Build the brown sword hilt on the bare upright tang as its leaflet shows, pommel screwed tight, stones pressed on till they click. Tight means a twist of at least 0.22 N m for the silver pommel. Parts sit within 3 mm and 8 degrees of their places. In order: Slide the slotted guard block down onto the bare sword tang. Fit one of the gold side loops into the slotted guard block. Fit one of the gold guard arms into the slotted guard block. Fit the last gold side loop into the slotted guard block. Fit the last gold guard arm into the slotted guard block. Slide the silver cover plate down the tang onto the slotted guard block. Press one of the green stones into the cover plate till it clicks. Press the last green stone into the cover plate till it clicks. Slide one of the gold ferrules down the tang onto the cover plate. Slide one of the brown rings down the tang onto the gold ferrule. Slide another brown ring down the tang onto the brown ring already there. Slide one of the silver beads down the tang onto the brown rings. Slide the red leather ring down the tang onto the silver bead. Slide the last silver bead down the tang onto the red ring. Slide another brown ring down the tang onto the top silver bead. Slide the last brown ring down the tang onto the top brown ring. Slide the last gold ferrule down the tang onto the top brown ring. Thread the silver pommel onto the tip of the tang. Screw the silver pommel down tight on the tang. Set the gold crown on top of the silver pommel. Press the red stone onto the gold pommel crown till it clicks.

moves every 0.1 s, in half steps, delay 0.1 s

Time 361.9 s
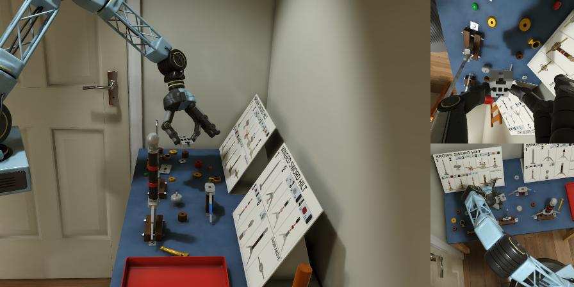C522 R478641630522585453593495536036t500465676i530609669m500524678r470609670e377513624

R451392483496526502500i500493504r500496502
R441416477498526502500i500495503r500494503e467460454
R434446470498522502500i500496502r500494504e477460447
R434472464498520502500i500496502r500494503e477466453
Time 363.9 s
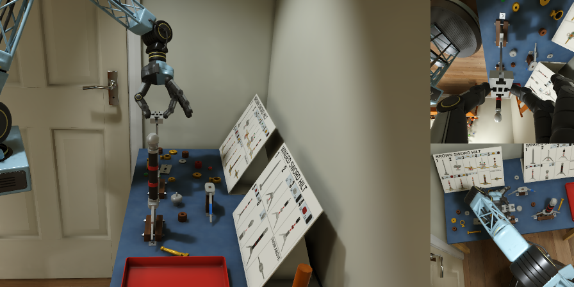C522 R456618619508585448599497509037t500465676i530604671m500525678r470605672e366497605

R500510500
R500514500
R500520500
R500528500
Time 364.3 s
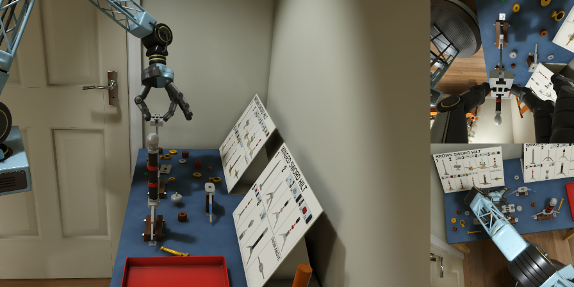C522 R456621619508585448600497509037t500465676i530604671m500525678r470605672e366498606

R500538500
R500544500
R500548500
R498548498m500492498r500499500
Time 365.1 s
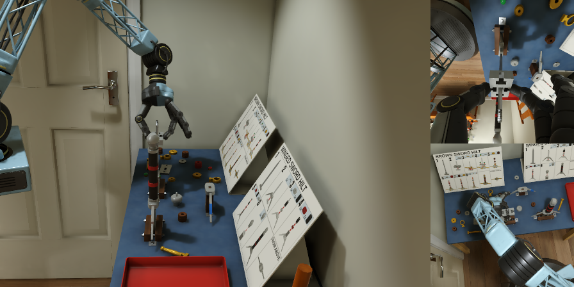C522 R456639619507585448600497510036t500465676i530604672m500525678r470603672e371505615

R498548498t500508498i500494503m500488496r500494503
R500548500t500509498i500495502m500487496r500495502
R500546500i500496502r500497502
R500546500r500498501
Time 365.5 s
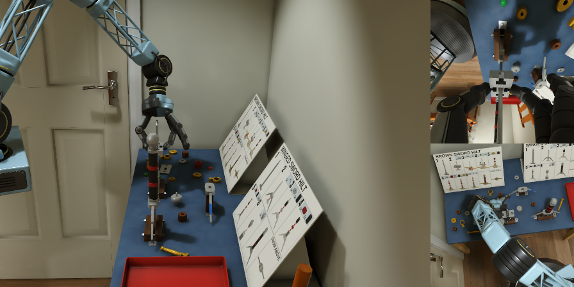C522 R456649619507585448600497510036t500465676i530597675m500524678r470597675e375509619

R498548500
R500544500
R500532500
R500518500
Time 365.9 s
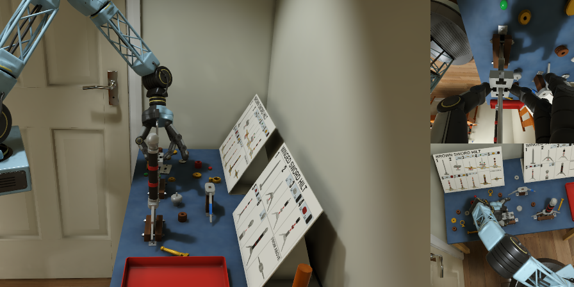C522 R456659619507585448599497510035t500466676i530595676m500524678r470595676e378514624

Rt500507498i500499500m500489496r500499500
R500502500t500504499m500493498
Rt500503499i500504498m500494498r500504498
Ri500507497r500507497
Ri500508496r500508496
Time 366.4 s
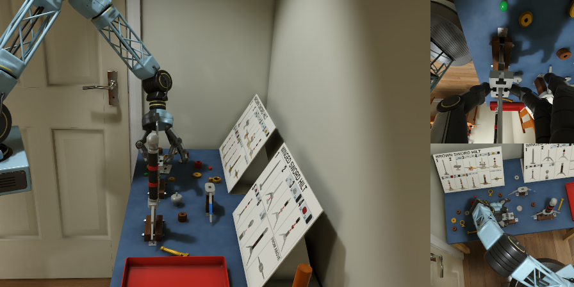C522 R456661619508585449599497510036t500465676i530594676m500525678r470595676e379515626

R500504500i500506497r500506497
R500508500
R500510500
R500508500i500502499r500502499
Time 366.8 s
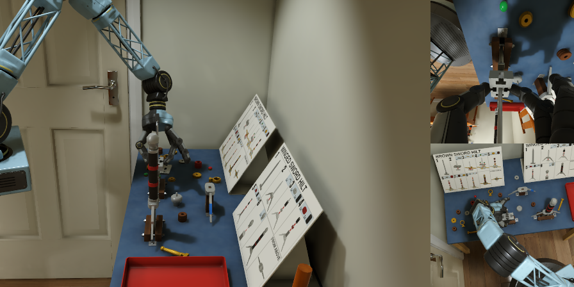C522 R456662619508585449599497510036t500465676i530603672m500525678r470603672e379516626

R500506500
R500506500
R500506500
R500506498
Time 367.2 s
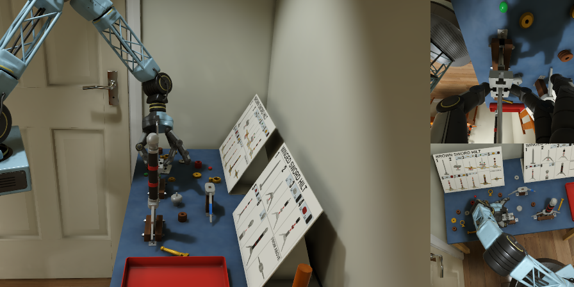C522 R456664619508585449599497510036t500465676i530604672m500524678r470604671e380517627

R500508498
R500512500
R500514500
R500516500
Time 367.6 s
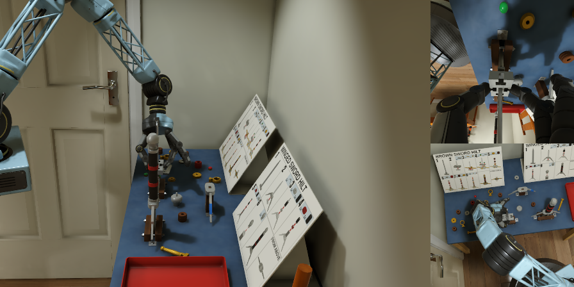C522 R456666619508585449599497510036t500465676i530604672m500524678r470604671e380518628

R500516498
R500514498
R500510498t500505499
R500506498i500499501m500493498r500499501
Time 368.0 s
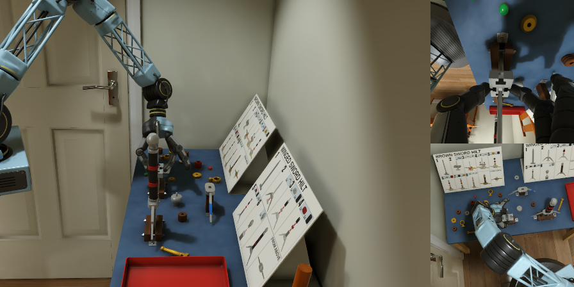C522 R456669619508585449599497510036t500465676i530604672m500524678r470604671e381520629

Rt500506499i500496502m500491498r500496502
Rt500507498i500494503m500490497r500493503
Rt500508498m500489497r500494503
Rt500509498i500495502m500487496r500495503
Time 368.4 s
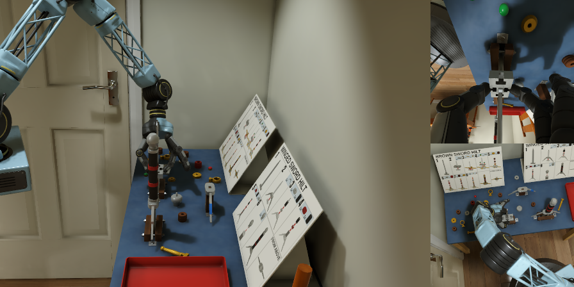C522 R456669619508585449599497510036t500465675i530601673m500524678r470601673e382520630

Rt500506500i500497501m500490498r500498501
Rt500495504i500505497m500507504r500506497
Rt500468507i500517490m500531507r500517490
Rt500451503i500519489m500558502
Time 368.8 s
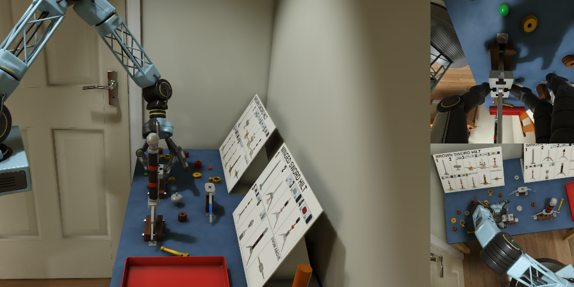C522 R456669619508585449599497510036t500465676i530597675m500524678r470597675e382520630

Rt500451498i500517489m500553499r500519487
Ri500512491m500539494r500514489
Rt500481495i500510492m500519495r500511491
R500500500t500494498
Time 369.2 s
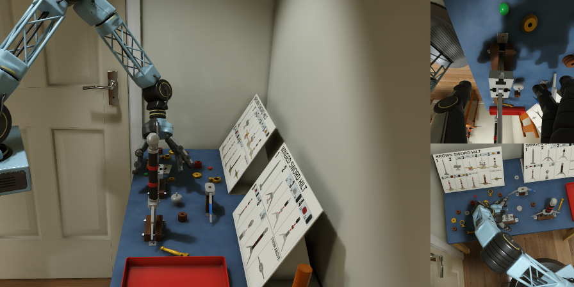C522 R456670619508585449599497510142t500417679i530618662m500582681r470619662e382520630

Rt500495498
R500496504t500500498m500498499
R499490512t500503498m500494499
R497484520502498500500t500507499m500491499
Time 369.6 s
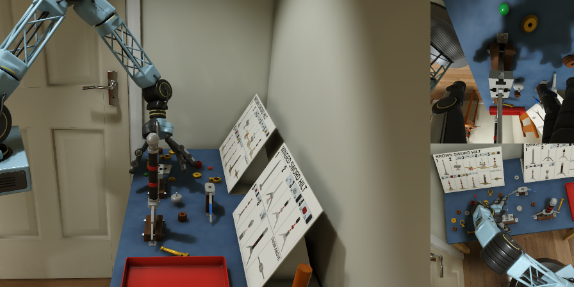C522 R456669619508585449599497510152t500410677i530624657m500590679r470624657e382520630

R497484522506490500500t500510499m500490499
R498486528512478501500t500510500m500490500
R496488538520466503500t500509500m500489500
R495492554528456506500t500507500m500489500
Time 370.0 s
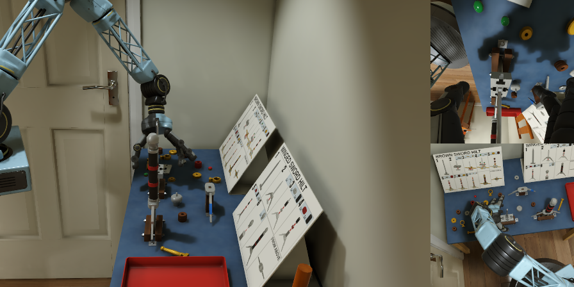C522 R455667624511588453598497517134t500420676i530625657m500577678r470625657e379517627

R494498568533448510500t500506500m500488500
R495504576535448514500t500506500m500489500e524470438
R494508574533450516500t500507499m500489500e531482450
R496510570531454518500t500508499m500488500e538492458
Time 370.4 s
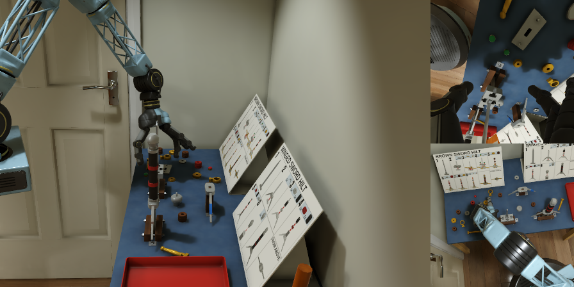C522 R454666638517596477587496549113t500427676i530625657m500564678r470625657e381509616

R498512566529456520500t500508499m500488500e550502463
R498514564527458522500t500509500m500488499e558510466
R498514564525458523500t500509500m500488493e566520472
R500516568524456527500t500509500m500488488e575532478
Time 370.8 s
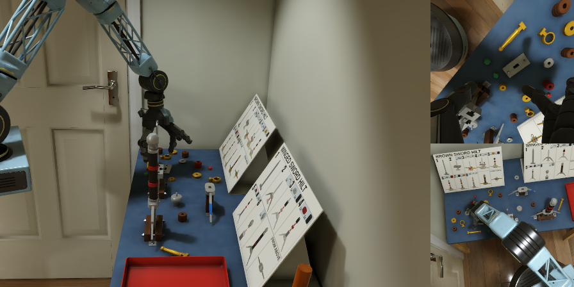C522 R453669653507600500567495574091t500436676i530625657m500550678r470625657e389509609

R502518570524452529500t500510500m500489484e587544479
R503522576522448533500t500510500m500494491e603562480
R505522580520446535500t500510498m500496493e610582491
R509526578516446537500t500510493m500497498e591598521
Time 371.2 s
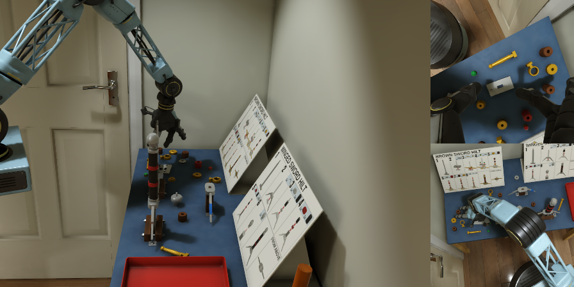C522 R453672668486598513539493592066t500446676i530625657m500535663r470625657e406518606

R508528574512446535500t500511488e565608554
R506528570508450534500t500511484m500499499e546614573
R508528562504454530500t500505491e540616570
R509528552502460526500t500502494
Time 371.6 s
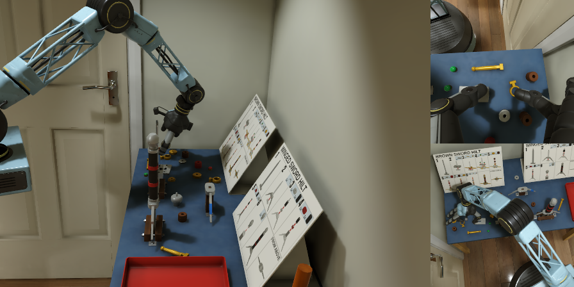C522 R454677682461591511507491599052t500458668i530625657m500533661r470625657e420539616

R508524538501466520500t500501497
R504518528501476516500t500502498
R501514518499486510500t500502500m500499500
R501512512t500500503i500498502m500496499r500498502
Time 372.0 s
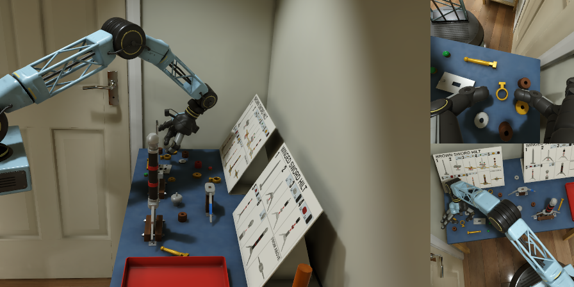C522 R455682691444583498480489597046t500463658i530625657m500533660r470625657e426559625

Rt500501500i500501500m500499500r500500501
Ri500499500m500498500
Ri500500499m500502501r500501499
Ri500501499r500502498
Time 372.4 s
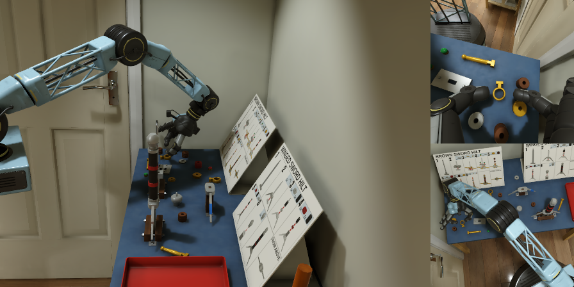C522 R455683693442582496478490597043t500464658i530625657m500531660r470624658e427564626

R500504500i500503497r500502498
R498516498i500503497m500501500r500503497
R498528498502502500500i500504496
R498532498
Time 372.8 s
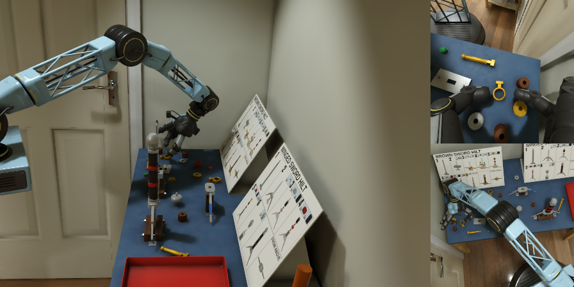C522 R455685693442582496478490597044t500465658i530621660m500532660r470623659e427564626

R500530500i500505496
R500526500i500505496
R500520500
R500512500i500501499
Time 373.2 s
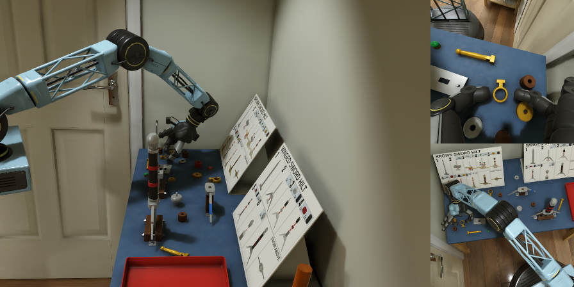C522 R455691693442582497479489597044t500465658i530623658m500533660r470622659e429568627

R500508500i500501499
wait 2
Rt500502501m500499500r500502498
Rt500506501m500495500
hold
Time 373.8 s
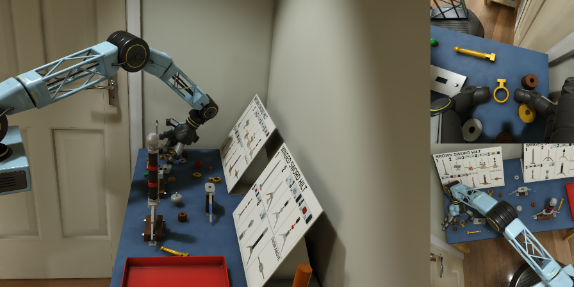C522 R455693693443582497479489597044t500465657i530623658m500533660r470622659e429569627

Rm500495500r500503497
R498504500t500504500m500495500
Rm500495500
Rt500503500m500495500
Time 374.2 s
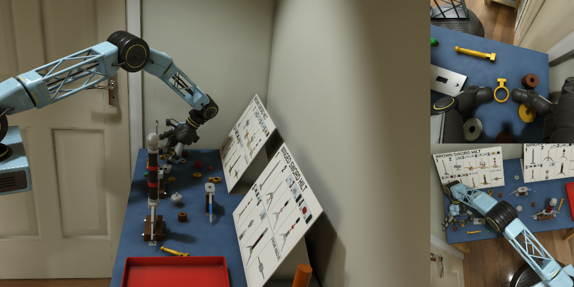C522 R455693693443582497479489597033t500471658i530623658m500527660r470621660e429569627

Rm500495500
Rt500503501m500498500
Rt500499500i500501499m500498499r500503497
Rt500501499i500497502m500495497r500499500
Ri500493506m500494497r500495504
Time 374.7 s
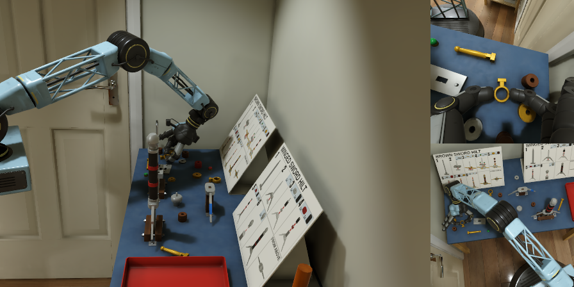C522 R455693693443582497479489597027t500472658i530623659m500523660r470620661e429569627

Rt500503499i500491507m500493497r500493505
Ri500493506m500495498r500494504
Rt500504499i500494504r500495503
R498500494i500494504m500495499r500496503
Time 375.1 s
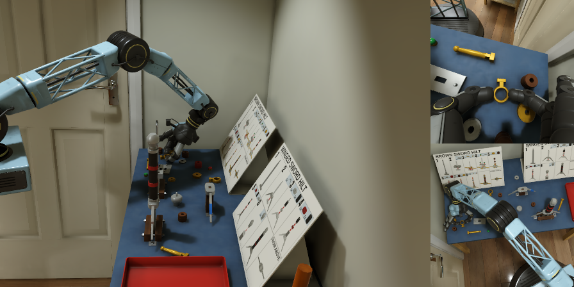C522 R455693693443582497479488597025t500472657i530613667m500521659r470612667e429569627

R497496488t500504499i500496503
R499490480
R498482474
R498476468
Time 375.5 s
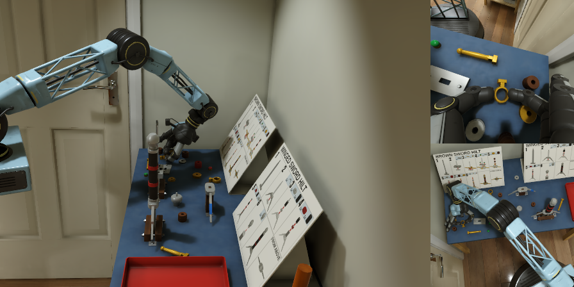C522 R455692691443582498479488597024t500473657i530606672m500521660r470611668e429567626

R498470464t500504499r500499500
R506462464498504500500t500502500i500503498m500497499r500502499
R514456461498506500500i500505496r500505496
R525446442500508500500i500506495r500509494
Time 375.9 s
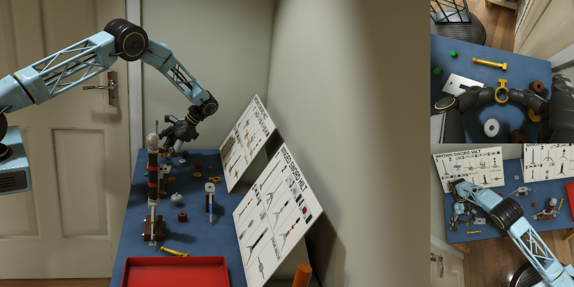C522 R455686684443582498480489597024t500474658i530608671m500521660r470605672e429558621

R531438418500510500500i500506495r500509493e499436446
R532438394500508500500e498430436
R529446380500508502500e500434430
R524458370500506502500t500502499i500507495m500496498
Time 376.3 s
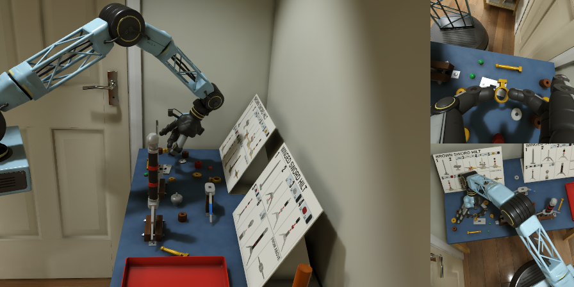C522 R461672665443582502487488598024t500474658i530609670m500521660r470610669e428545610

R518464365498504502500t500503499i500506496m500495498r500505497
R510472365498504500500i500504497r500504497
R504480368i500501499m500494497r500502499
R499488384500502502500i500498502m500495498r500498501
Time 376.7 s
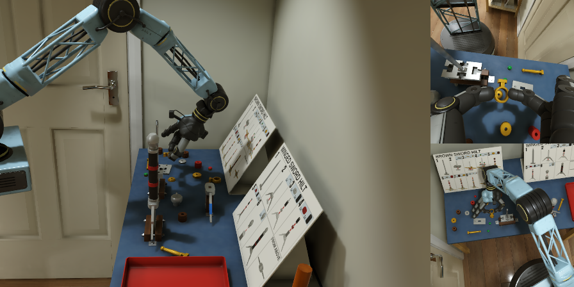C522 R464665638443582505491488599024t500474658i530613667m500521660r470613667e427533594

R494496406498502502500i500495503m500494497r500495503
R494506436t500504498r500495503
R496512462498500500500i500498501r500494503
R499512482t500503499i500503498m500495498r500494503
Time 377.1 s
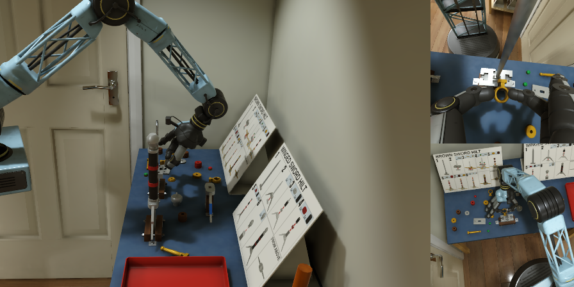C522 R463665620443582505492488599023t500474658i530604673m500521660r470608670e427527584

Rt500502499i500508495m500497498r500496502
R500500500i500509494r500500499
Ri500509493r500503498
Ri500507495r500505497
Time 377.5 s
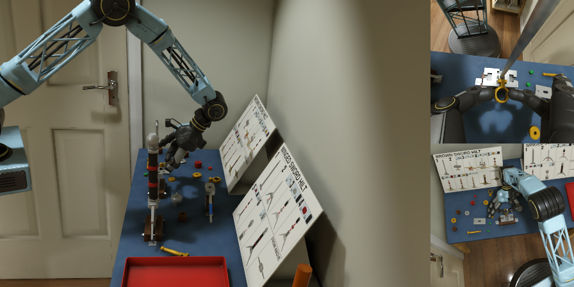C522 R463666619443582505492489599024t500474658i530610669m500521660r470603672e427527583

R500502500506500504500e506506498
R500504498514498507500i500506496r500504498
R502508496517498509500
R502508496514498507500m500496498
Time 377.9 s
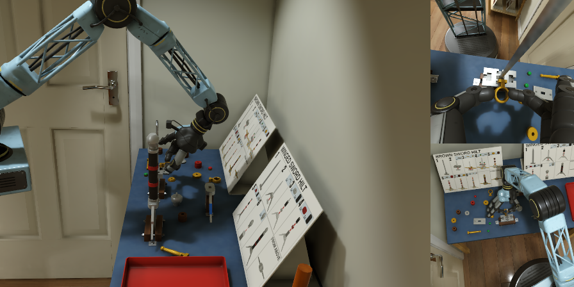C522 R463667619441580508492484598024t500474657i530614666m500521660r470608669e428528582

R500504500510500505500i500501499m500495498r500499501
R500500500m500496499r500498501
Rr500499500
Rr500501499
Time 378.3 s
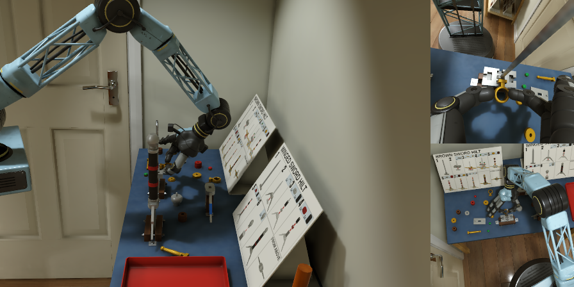C522 R463668618438577514492476597024t500474657i530613667m500521660r470608669e431530579

Ri500504497
R500502500
R500504500502500500500
R500504498
R500504498
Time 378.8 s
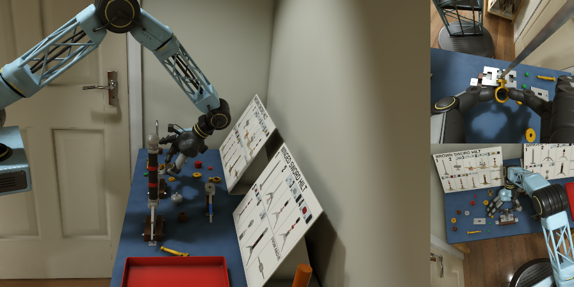C522 R463668618438577514492476597023t500474657i530615666m500521661r470610668e432531578

R500504500
hold
R500502500
hold
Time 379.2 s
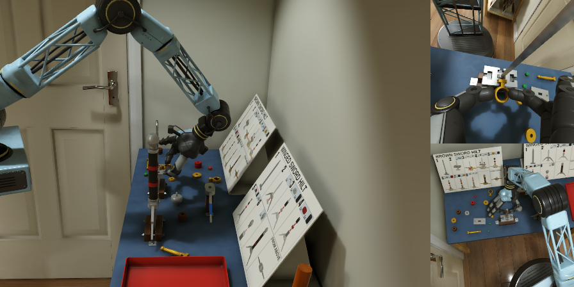C522 R463669618438577514492475597023t500474657i530615665m500521661r470610668e432531578

R500502502
hold
R500502500
R500502496
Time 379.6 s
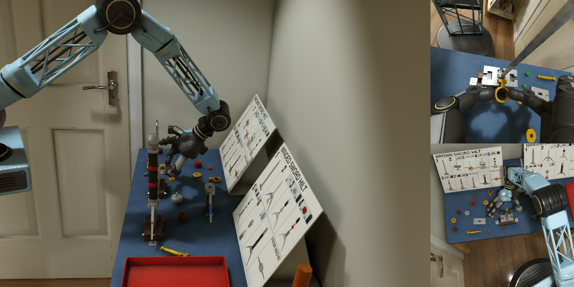C522 R463669619438577514492475597023t500474657i530615665m500521661r470610668e432531578

hold
hold
R500502500
hold
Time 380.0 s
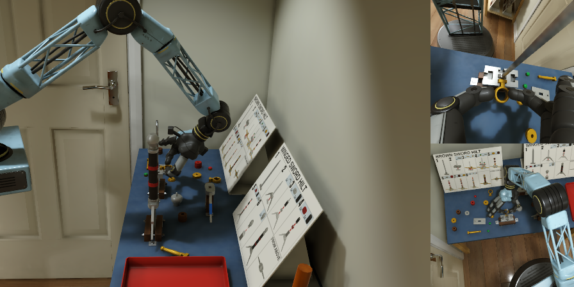C522 R463669618438577514492475597023t500474657i530615665m500521661r470610668e432531578

R500504502
hold
R500502500
hold
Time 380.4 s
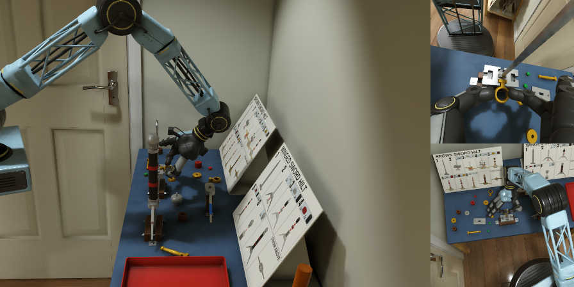C522 R463670618438577514492475597023t500474657i530615665m500521661r470610668e433532578

hold
hold
R500502500500500502500
R500504500502500502500
R500506500502500502500
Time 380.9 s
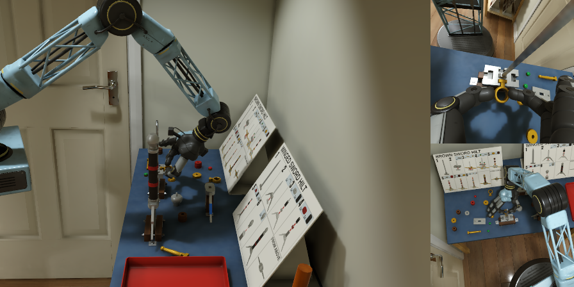C522 R463671618437576515492475597023t500474657i530615665m500521661r470610668e433532578

R498504500
R500506500
R500506500
R500506498
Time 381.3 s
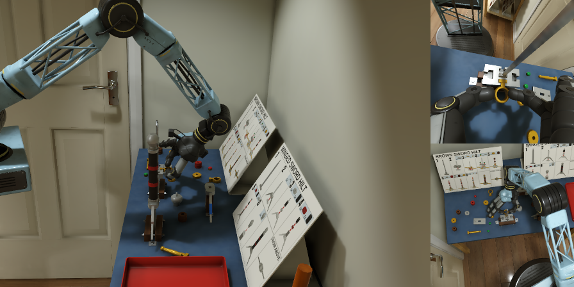C522 R463672618437576515492474596023t500474657i530615665m500521661r470610668e434533578

R500506500
R500504500
hold
hold
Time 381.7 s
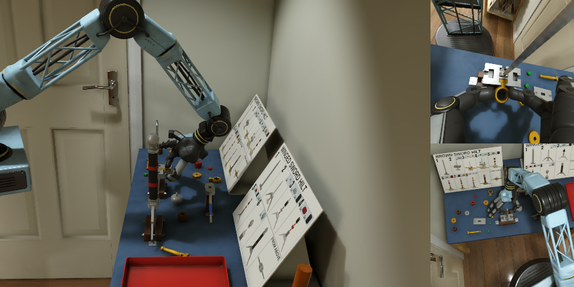C522 R463673618437576515492474596023t500474657i530615665m500521661r470610668e434534578

Rt500501500m500498499
R500500500t500499500i500501500m500499500
Rm500501500
hold
Rt500498500m500502500
Ri500499501m500502500
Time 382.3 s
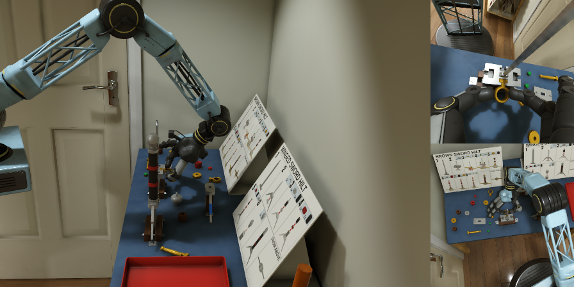C522 R463673618437576515492474596025t500473658i530615665m500521661r470610668e434534578

Rt500495500i500500501m500506500r500501499
Rt500492501i500505497m500509500r500508495
Rt500492501i500507494m500509500r500511492
Rt500495500m500506499r500511492
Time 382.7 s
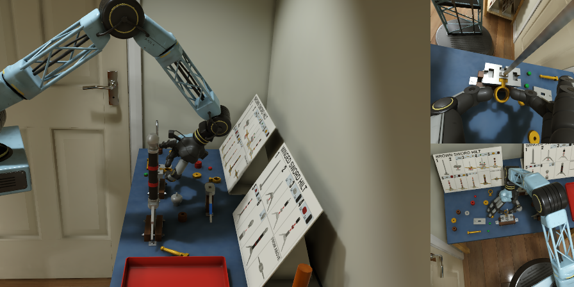C522 R463673618437576515492474596033t500470658i530616665m500526661r470611667e434534578

Rt500498500i500506495r500507494
Rr500505496
Ri500502498r500503497
Ri500501499
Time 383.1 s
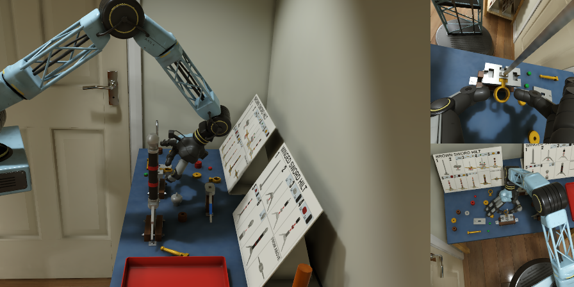C522 R463673618437576515492474596044t500465658i530624658m500532660r470623659e434534578

hold
Ri500503497
Ri500503497r500503497
R500492500r500503497
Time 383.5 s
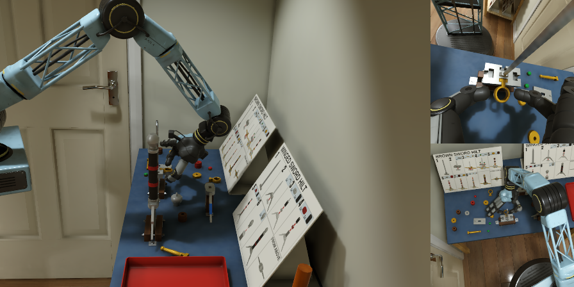C522 R463673618437576515492474596044t500465658i530623659m500532660r470619662e434534578

R500482500r500503497
R500472502r500503497
R504468506500502500500r500503497
R511466519500510496500r500503497
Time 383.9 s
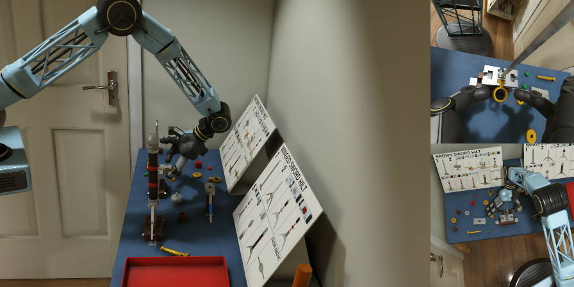C522 R463669618437576515492474596044t500465658i530622659m500532660r470617663e433532578

R518466539500520492500
R518466563497534486500r500505496
R513470585495546480500r500506495
R498480596493556478500
